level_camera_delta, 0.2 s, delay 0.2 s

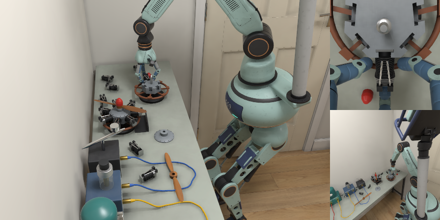R -87 759 1356, 1 100 -1, -99 1 16, 41, tips 0 -29 147, 25 14 146, -24 14 147. Base. Camera 1618, 0 57 82, 100 0 0

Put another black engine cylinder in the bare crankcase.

R495463503500495500501t500500500i500500500m500500500
